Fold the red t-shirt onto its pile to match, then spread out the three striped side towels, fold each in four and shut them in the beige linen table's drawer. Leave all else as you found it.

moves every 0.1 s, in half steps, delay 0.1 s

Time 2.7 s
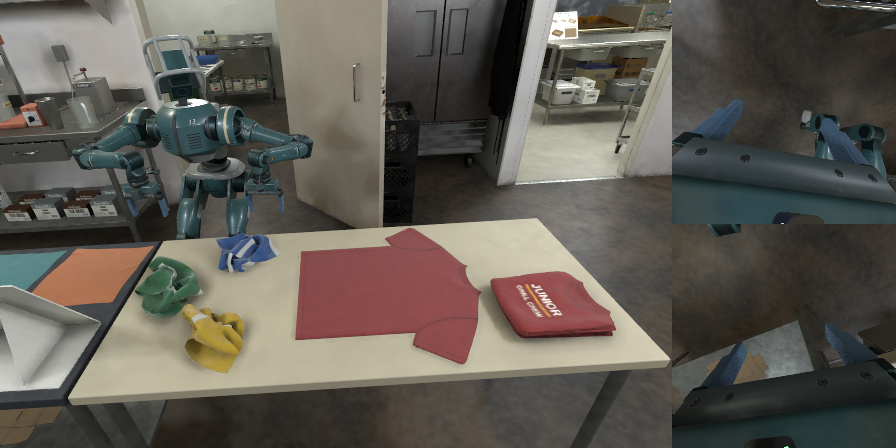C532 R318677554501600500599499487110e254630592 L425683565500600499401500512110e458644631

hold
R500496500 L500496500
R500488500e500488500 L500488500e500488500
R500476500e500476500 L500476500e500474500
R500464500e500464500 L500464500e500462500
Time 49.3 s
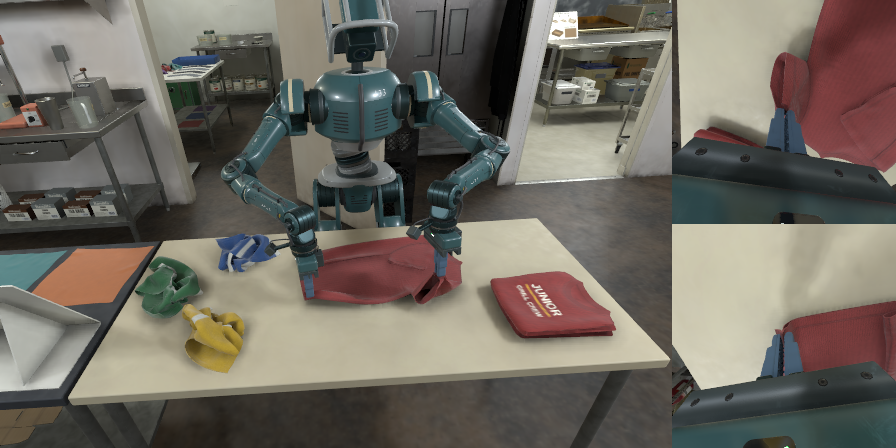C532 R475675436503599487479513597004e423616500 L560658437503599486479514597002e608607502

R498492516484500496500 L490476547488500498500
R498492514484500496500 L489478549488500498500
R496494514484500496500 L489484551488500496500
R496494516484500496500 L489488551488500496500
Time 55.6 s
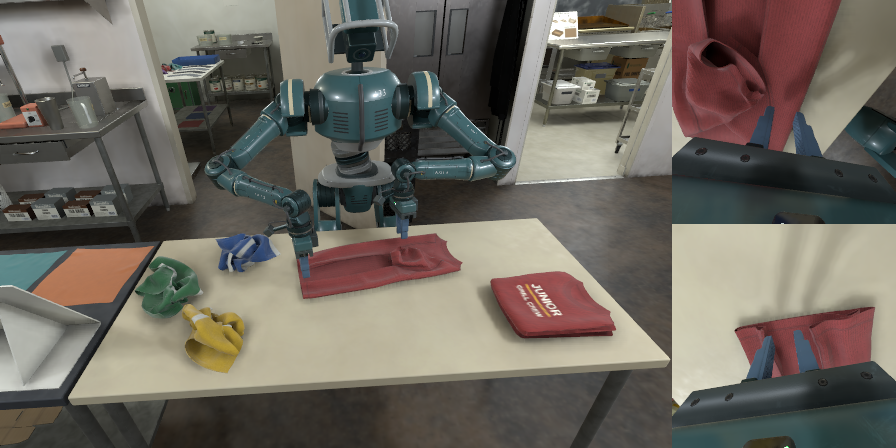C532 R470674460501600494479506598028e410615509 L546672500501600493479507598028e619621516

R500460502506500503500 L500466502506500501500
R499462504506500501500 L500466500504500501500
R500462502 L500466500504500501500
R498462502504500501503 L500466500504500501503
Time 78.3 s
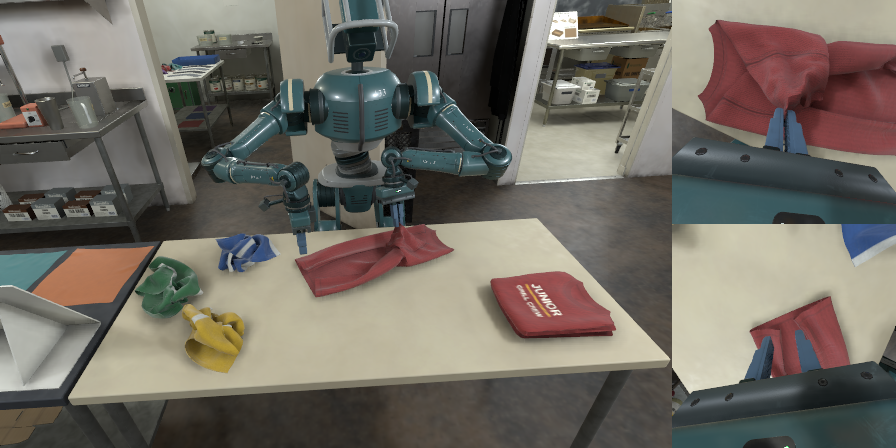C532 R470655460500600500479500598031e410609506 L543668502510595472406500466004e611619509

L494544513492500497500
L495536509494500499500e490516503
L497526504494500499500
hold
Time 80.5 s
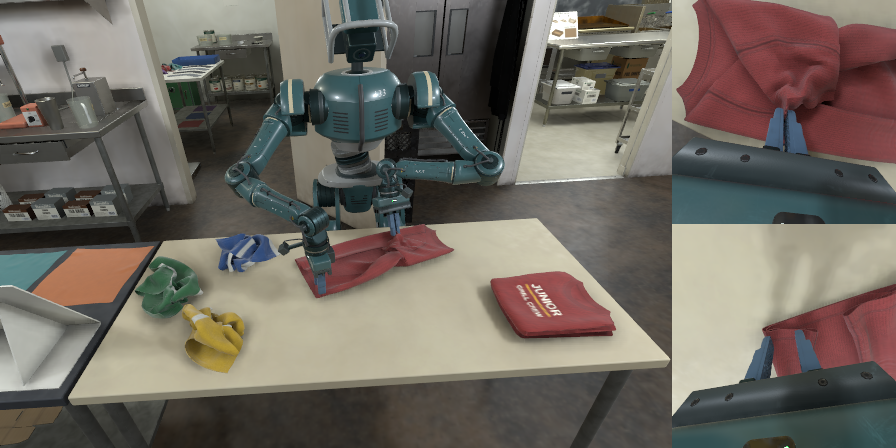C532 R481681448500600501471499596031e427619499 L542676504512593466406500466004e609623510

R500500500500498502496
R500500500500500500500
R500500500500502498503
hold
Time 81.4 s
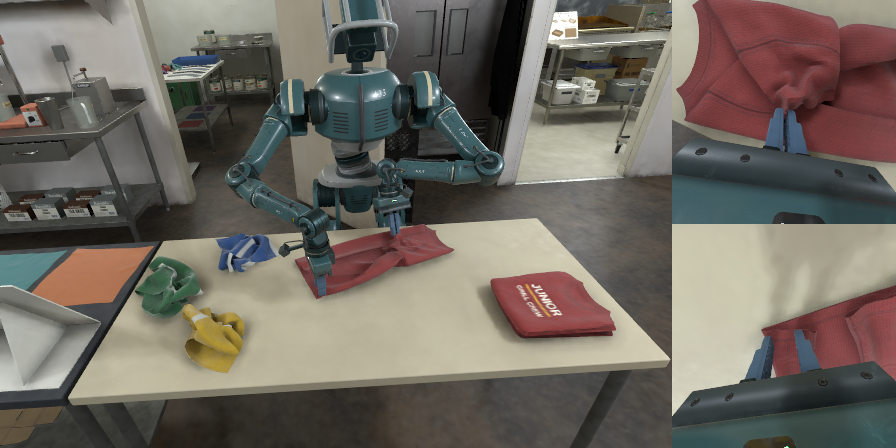C532 R481682448500600500471500596030e427619499 L542676504512593466406500465004e609623510

hold
hold
hold
R496504499 L502500498504500501500
R494504497 L504498497506500501500
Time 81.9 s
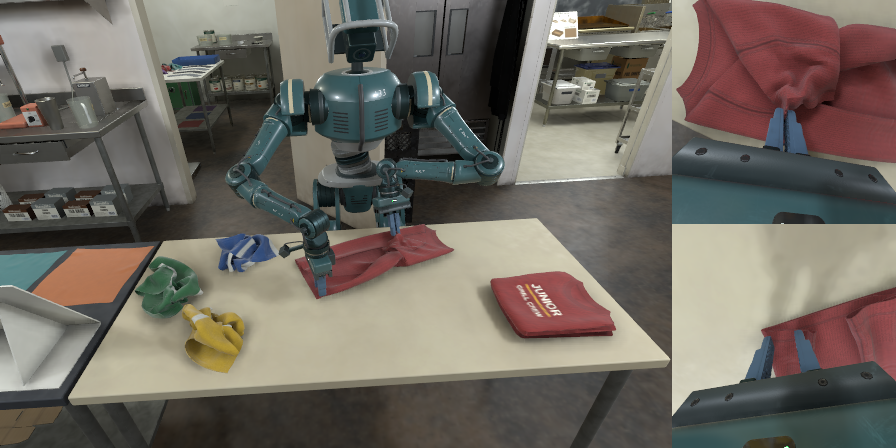C532 R481682448500600500470500595030e427619499 L542676504512594467406500466004e609623510

R489504494 L507498495510500503500
R485504494 L509498493514500504500
R483504494e494492499 L509498491514500504500
R483506492 L509496491514500504500
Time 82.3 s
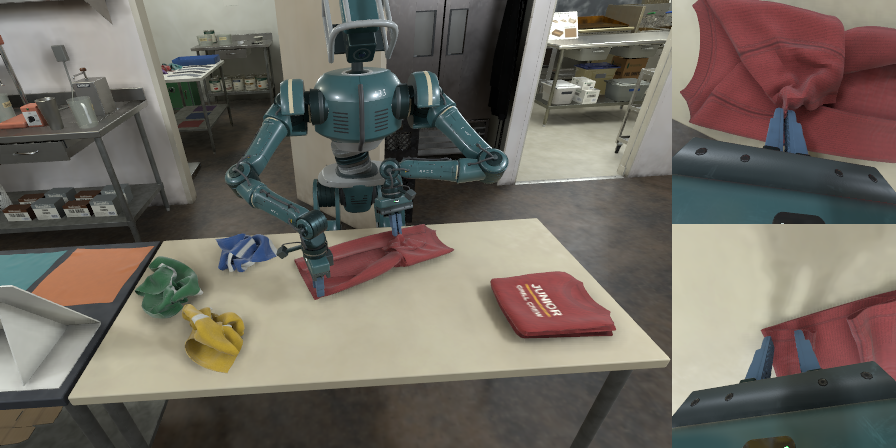C532 R479682447500600500470500595030e426618500 L543676503510596474406501466004e613620511

R483506492 L509496491514500504500
R485504494 L509496491514498504500
R487506494500502502500 L505498493511500506500
R489506494 L505498495508500503500
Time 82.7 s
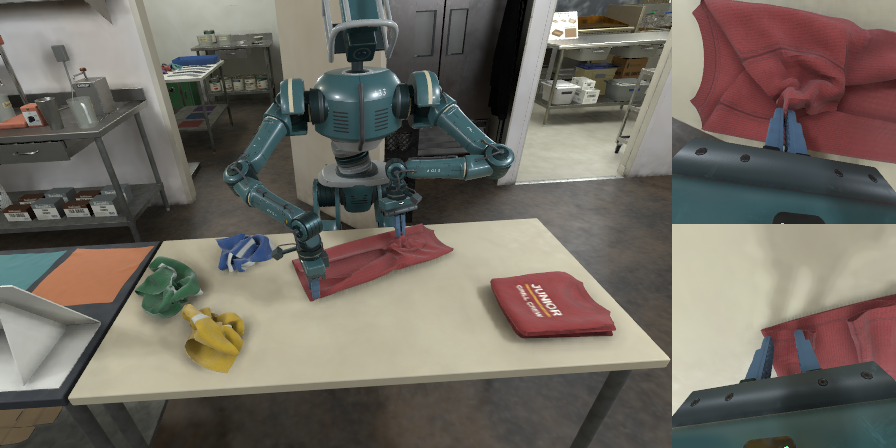C532 R476682445500600500470500595030e425618500 L545675501507598484406501465004e617618513

hold
R496506499500500500500 L500500500502500500500
L500500500
hold
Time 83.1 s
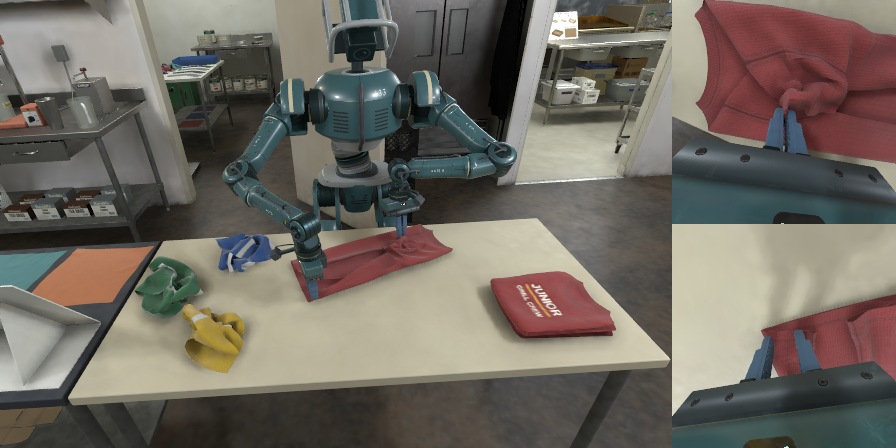C532 R476682445500600500470500596030e425618500 L546675501506599487406501465004e617617513

R496506499
hold
R496502499 L500504502
R498494500 L497516510
R498484500 L494522513500500500509
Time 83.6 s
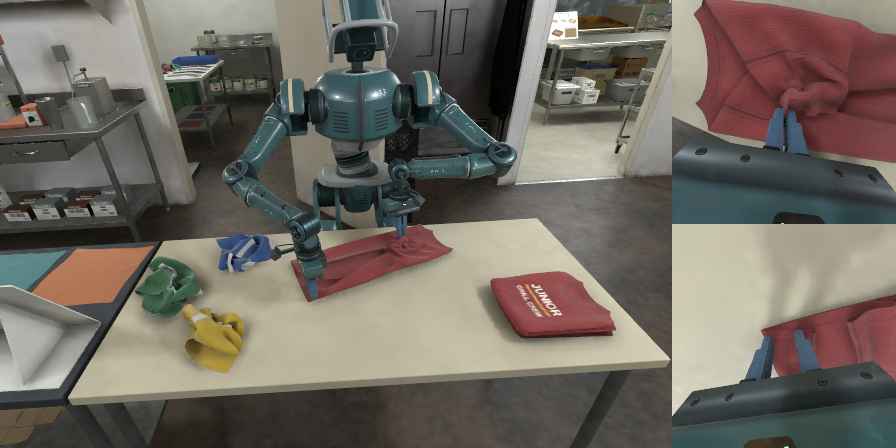C532 R475682445499600500470499596030e425617500 L545677502506599487406501465004e617618513

R498476500500496500500 L495512509502500502500
R500470500500492500500 L497500504504500503520
R500468500500486500500 L500494500506498503500
R500464500500480500500 L503484496506498503508
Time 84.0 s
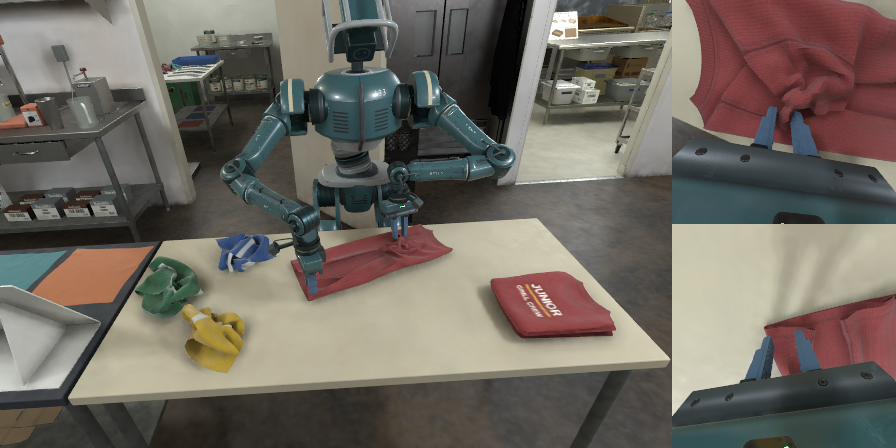C532 R475675445500600500463500593030e424615499 L545677503504599490406500465029e617619514

R500460500500472500500 L505468491504498501500
R502458498500466500500 L504458486502498500500
R506462499500462500500 L498458484e498474484
R512464498500462500500 L491460481
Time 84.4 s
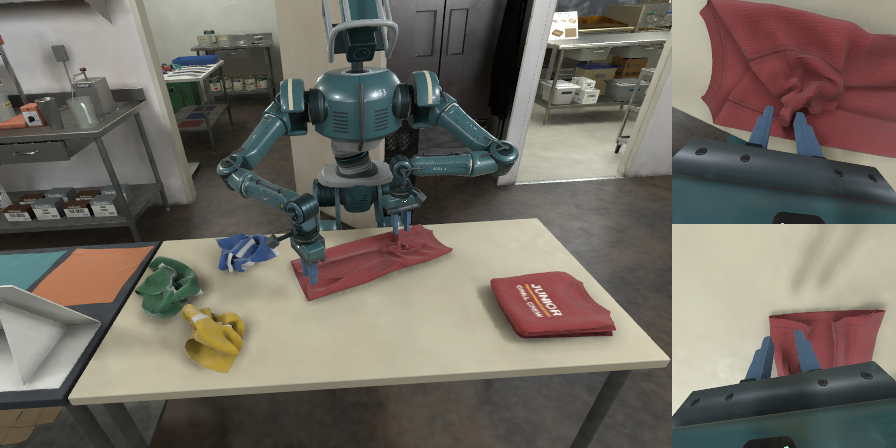C532 R476667445500600500444500583030e423611498 L545669501504600491407500464030e618615512

R525468495500464500500 L477460475496500497500
R538470491500464500500 L468464471494500497500
R548474488500464500500 L458466468492500499500
R548478488500468500500 L456470470490500499500
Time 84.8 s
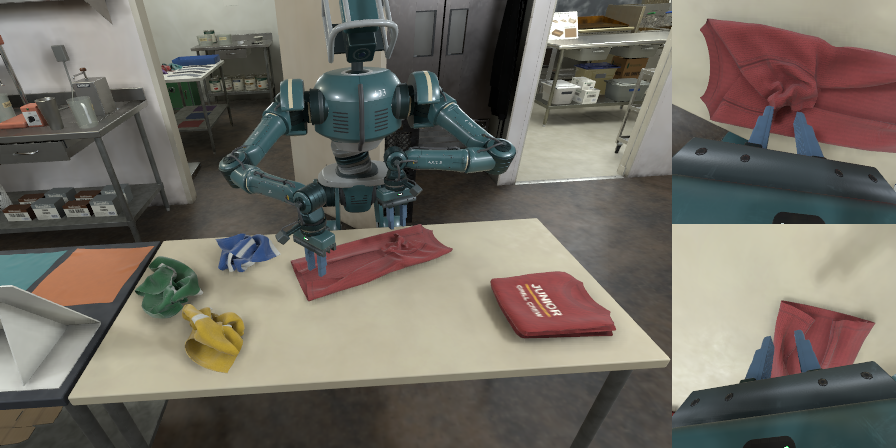C532 R483661443500600500423500564030e428608494 L539661495505599487407500464030e611612505

R542484491500476502500 L461478477492500497500
R527490494500486500500 L474486484494500497500
R512496498500494500500 L487492492
R504498499 L496498497
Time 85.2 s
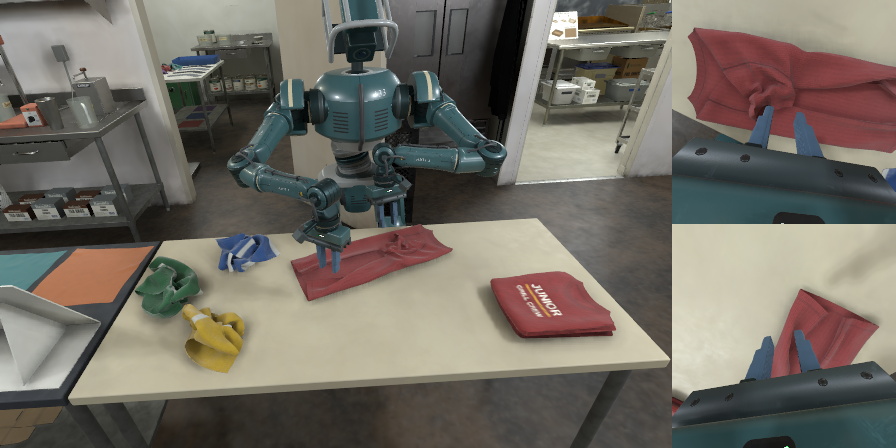C532 R489658442500600500416500554030e433607492 L533658491507598483407500464030e604611501

hold
R500500500
hold
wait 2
R500502502
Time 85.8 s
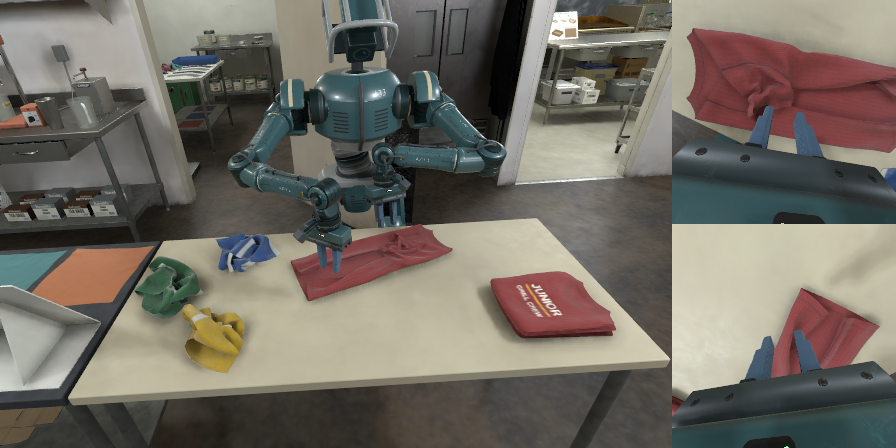C532 R489658442500600500416500554030e433607492 L533658491506598483407500464030e604611501

hold
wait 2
B499499500
B499496502
B499491504
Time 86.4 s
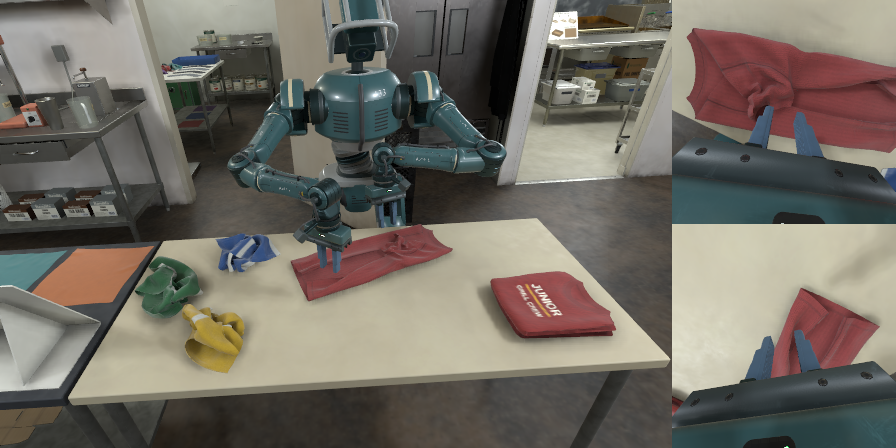C532 R489659442500600500416500554030e433607492 L533658491506598483407500464030e603611501

B499485507
B498480509
B497476511
B497472513
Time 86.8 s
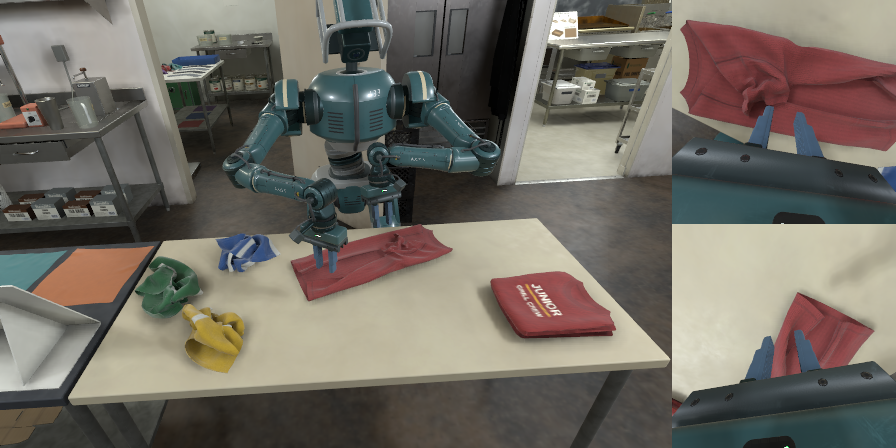C532 R485659442500600500415500552030e427607490 L528658492507598483408500462030e597611504

B497468515
B496466516
R498500500 B496464516
B496463516
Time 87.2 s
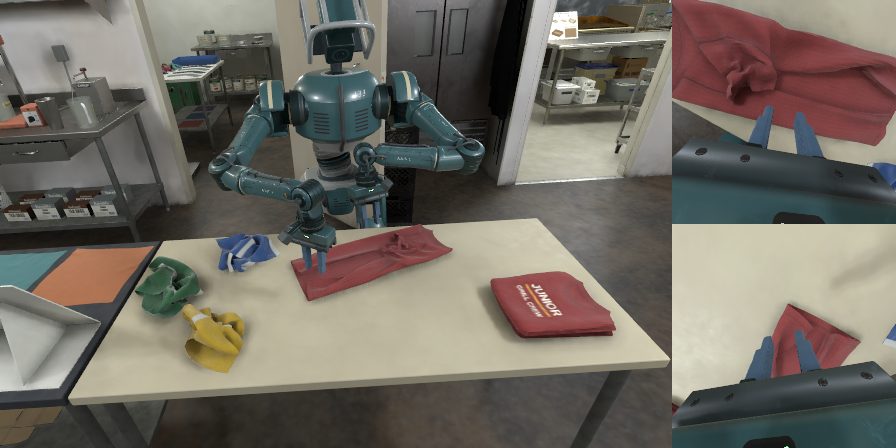C532 R477659441500600500413500548030e416607487 L518658493508598483409500458030e586611509

B496463517
B497464517
B497466516
B497469514
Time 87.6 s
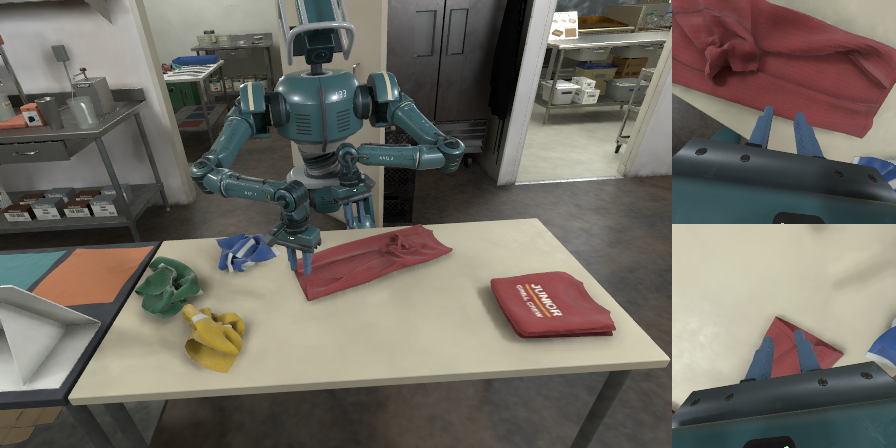C532 R467659440500600500410500543030e405607483 L505658494508598484412500453030e574611513

B497472513
B497475511
B498479510
B498485507
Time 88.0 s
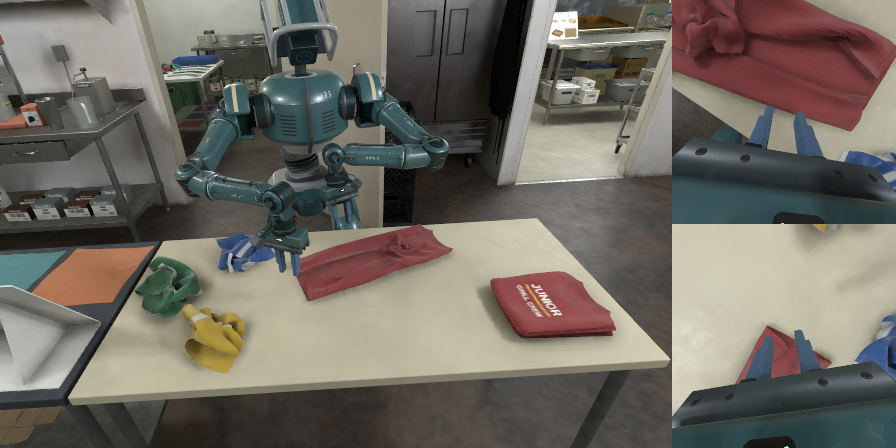C532 R461659439500600500409500540030e398607479 L496658495509598484414500450030e565611516

B499490505
hold
hold
hold
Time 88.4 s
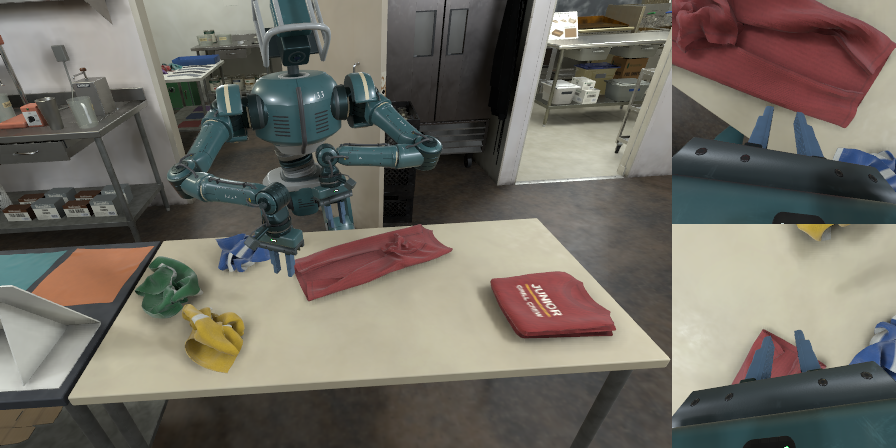C532 R460659439500600500408500540030e396607479 L495658495509598484414500449030e563611516

hold
hold
R506500502500494500503 L491500495500502500503
R511500504500484500500 L480500490
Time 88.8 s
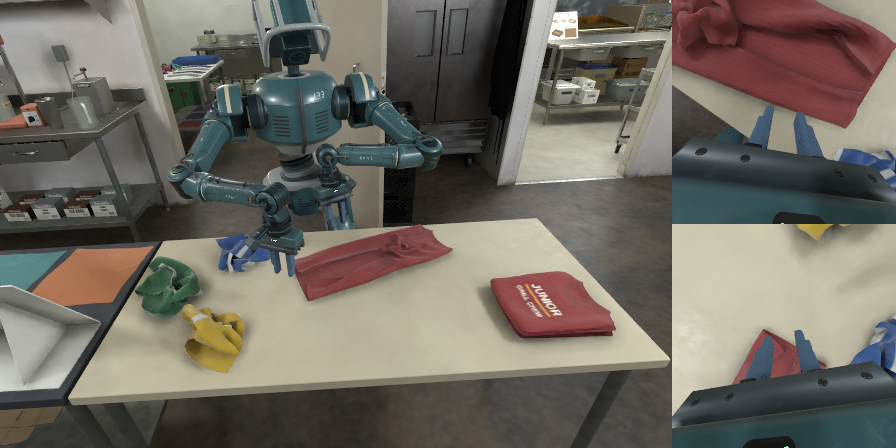C532 R460659439500600500408500539031e396607479 L495658494509598484414500449031e562611516

R517502505500476500500 L467502484500504500500
R523504507500470500500 L458504479500506500500
R525504508500468500500 L453504475500508500500
R527506508500466500500 L453506475500508500500
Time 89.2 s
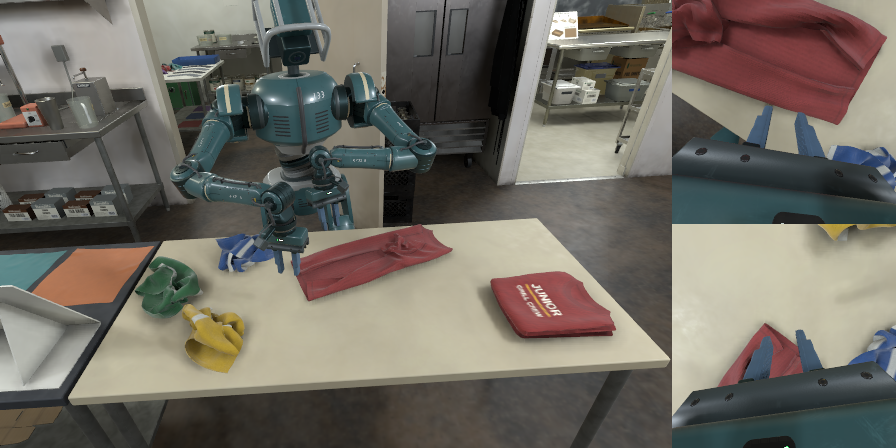C532 R465659441500600500402500518033e400607478 L486659490509598484412500453033e554612511

R525508508500466500500 L455510476500508500500
R525510508500466500500 L455512476500506500500
R525512508500468500500 L455514476500506500500
R525516508500468500500 L455518478499508502500
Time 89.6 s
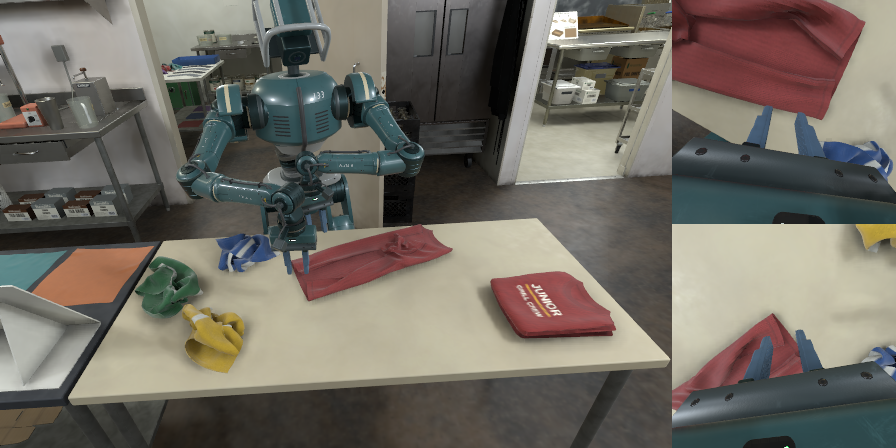C532 R470661442500600500400500493033e404607478 L476661484508598484410501457033e545613508

R527522508500466500500 L455524478499508502500
R525528508500468500500 L455528478500506500500e457502489
R522538509500472500500 L458536479500506500500
R517546505500476500500 L468544482500506500500
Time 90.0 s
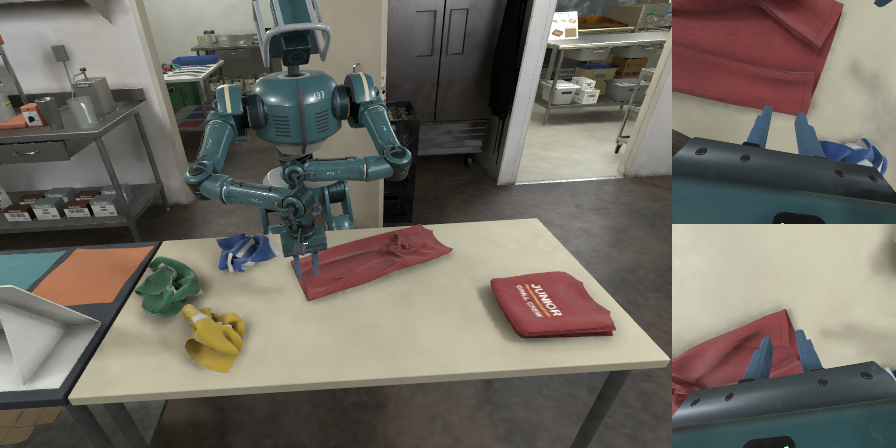C532 R475666444500600500404500472033e409609478 L468666480507598484408500461033e535614506

R511554504500484500500 L482552490
R506558502 L493552496
R502550501 L498542499
R500534500 L500528500
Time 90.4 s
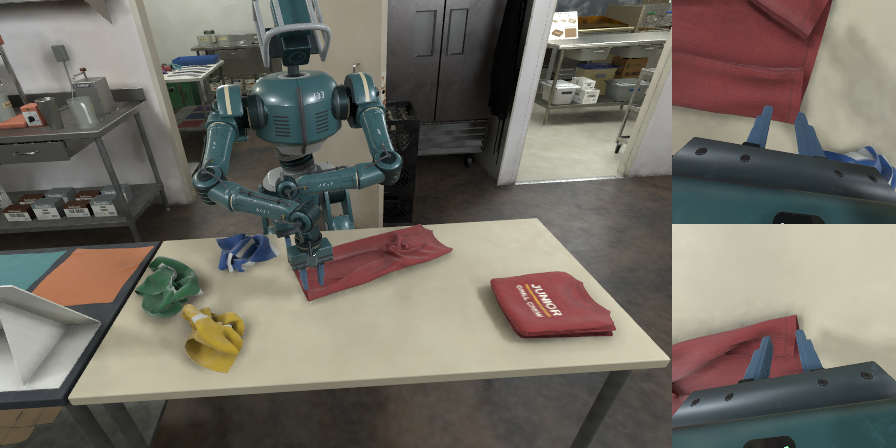C532 R477678445500600501407500463033e412614480 L464677478507598484407501463033e532618507

R498518499 L500514500
hold
hold
hold
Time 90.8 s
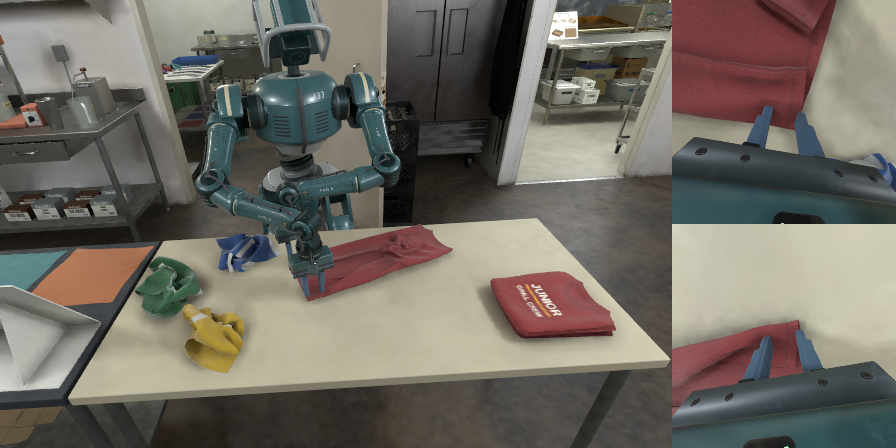C532 R477681445500600500407500463033e412615480 L464680478507598484407500463033e532619508

L500500500
hold
R503498499
L501500498
R503500499
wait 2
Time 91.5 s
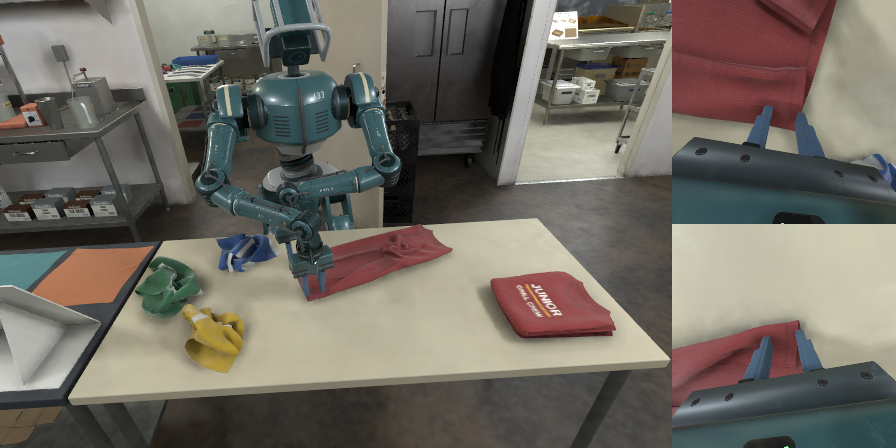C532 R477681444500600500407500463033e412615480 L464680478507598484407500463033e532619508

hold
L500502500
R500504500 L500504500
R500506500 L500506500
R500508500 L501506498
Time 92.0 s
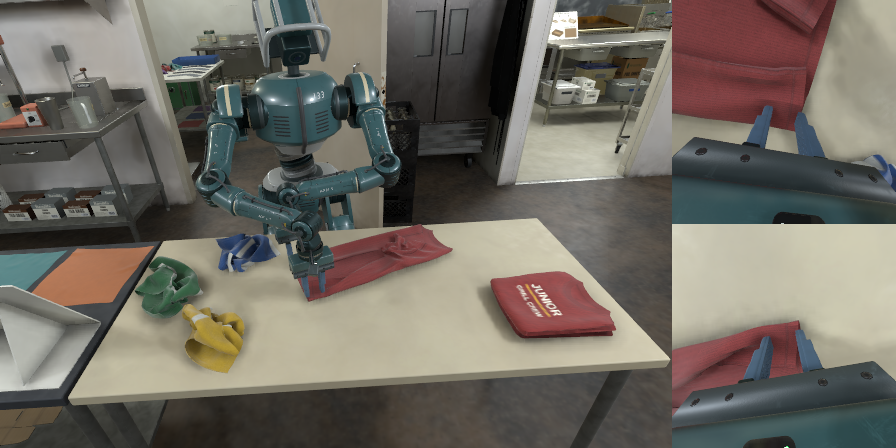C532 R477682444500600500407500463033e412615481 L464680478507598484407500463033e532620508

R500506500 L501508498
R500508500 L500508500
L500508500
hold
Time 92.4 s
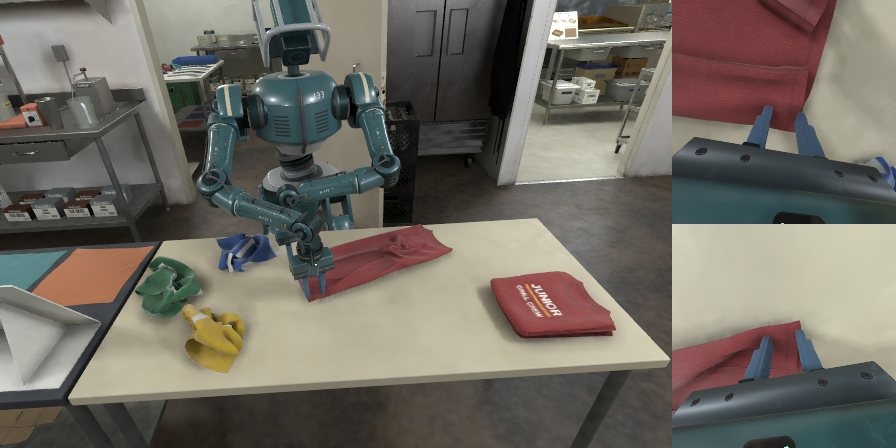C532 R477682444500600500407500463033e413616481 L464681478507598484407500463033e532620508

R498506499500500500496 L501508498500500500496
hold
R500508500 L502506501
hold
R498506499500500500496 L500506500499500502496
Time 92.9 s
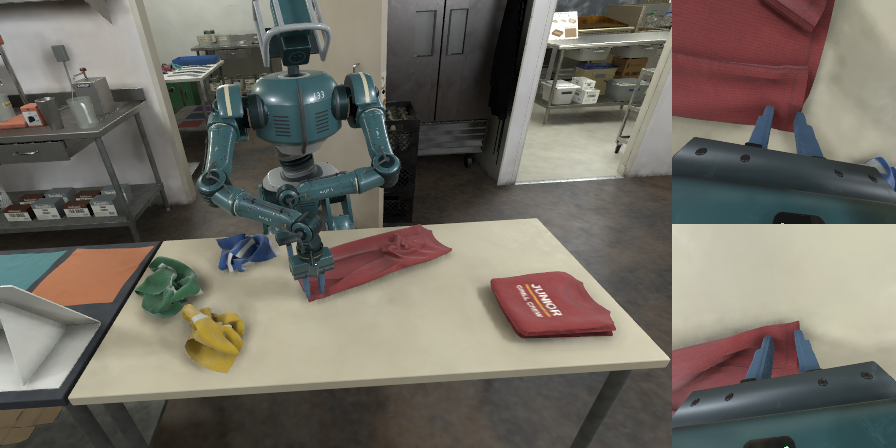C532 R477682444500600500407500463029e413616481 L464681478507598484407500463029e532620508

hold
R498508499
hold
R497508501502500501496 L503508499502500501496
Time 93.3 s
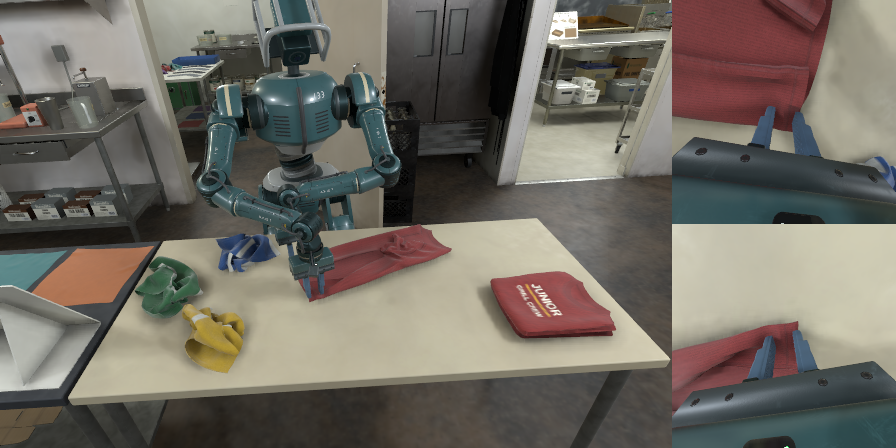C532 R477682444500600500407500463026e412616481 L464681478506598483407500463026e532620508

hold
R500506500 L500506500
hold
R497508501500500500495 L501508498500500500495
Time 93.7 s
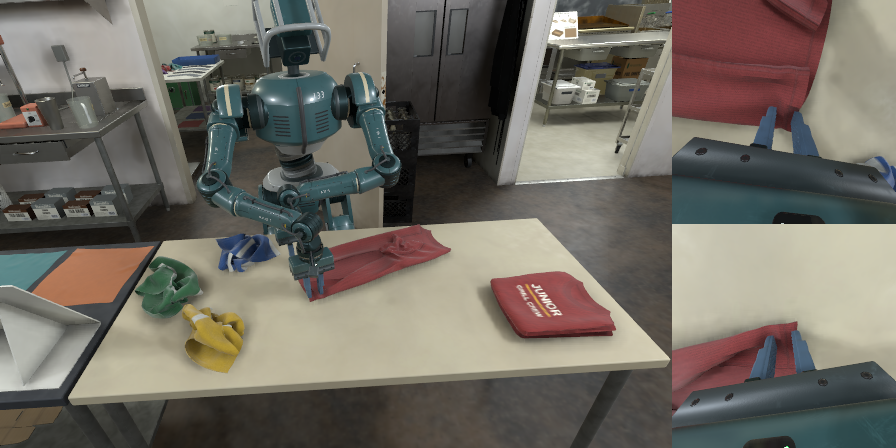C532 R477682444500600500407500463019e413616481 L464681478506599484407500463019e532620508

hold
L502506501
hold
R500508500502500501496 L502506501500500500496
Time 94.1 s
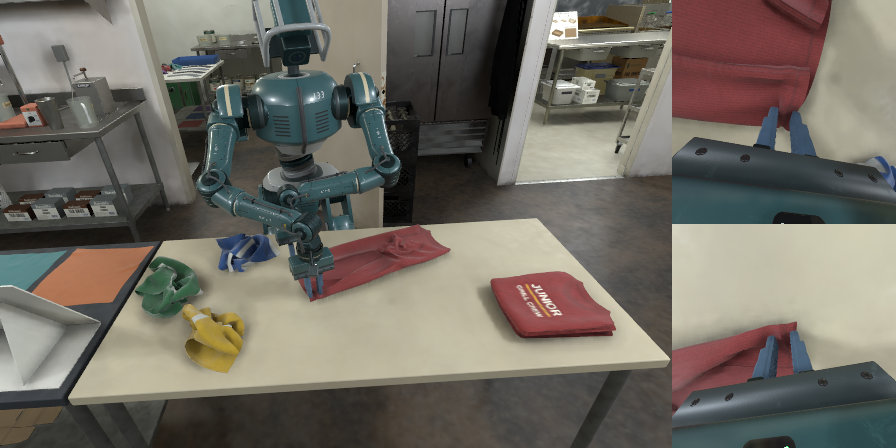C532 R477682444501600500407500463018e412616481 L464681478506599484407500464018e532620508

L500508500
R497506501
L500506500
R498508499500500500495 L500506500500498500496
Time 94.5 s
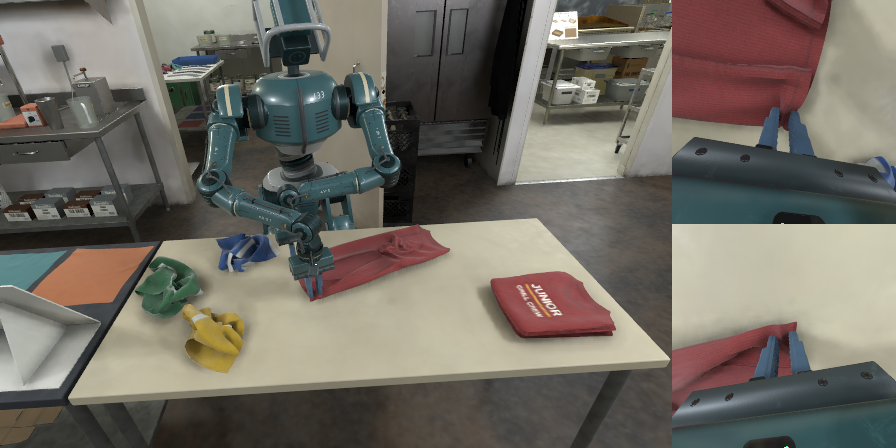C532 R477682444501600500407501463015e412616481 L464681478506598484407500464015e532620508

hold
L502508501500500500500
hold
R497508501501500503494 L500506500500500500494
R497508501501500503494 L500508500502500501494
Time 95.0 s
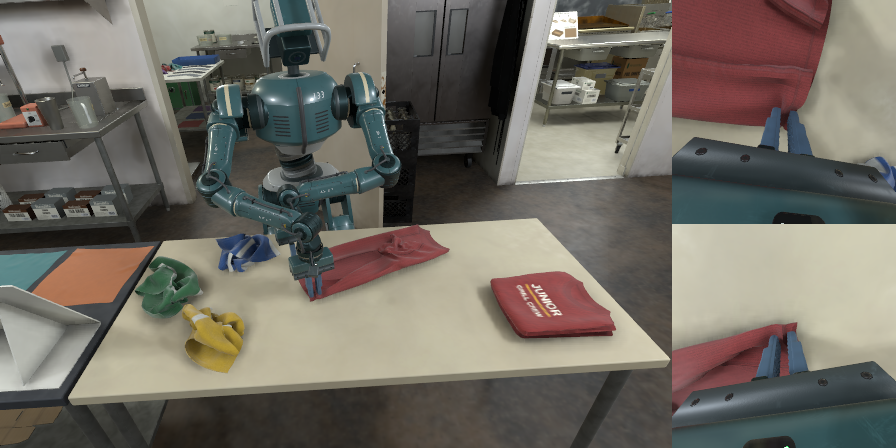C532 R477682444500600500407500463005e412616481 L464681478506598483407500463006e532620508

hold
hold
L503506499
R500508500500500500490 L503506499500500500490
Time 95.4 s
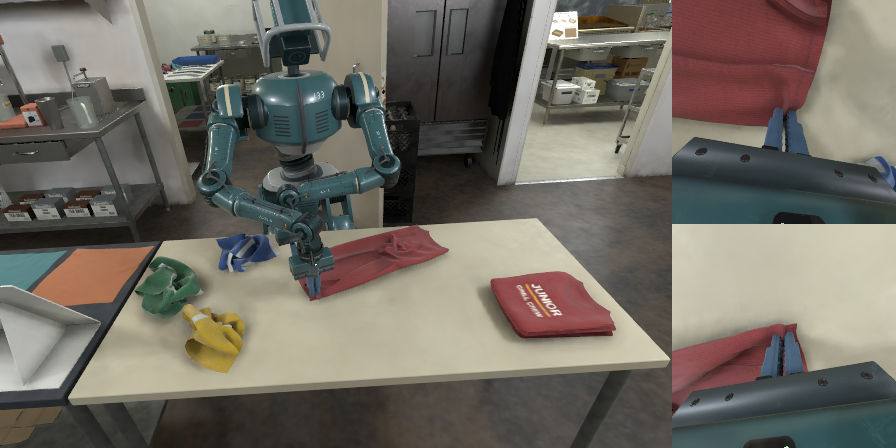C532 R477682444500600500407500463005e413616481 L464681478506599484407500463006e532620508

hold
hold
L500508500
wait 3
R499494502 L502494501
R499478502502502501500 L504478501
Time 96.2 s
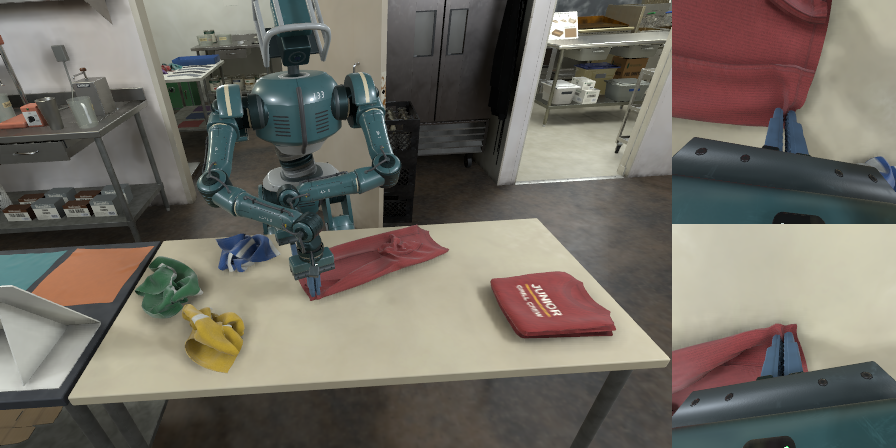C532 R477682444500600500407500463004e412616481 L465681478506598484407500464005e532620508

R504458501 L506458500
R510444503 L506444502
R515440505 L513440504
R519440508 L519442506
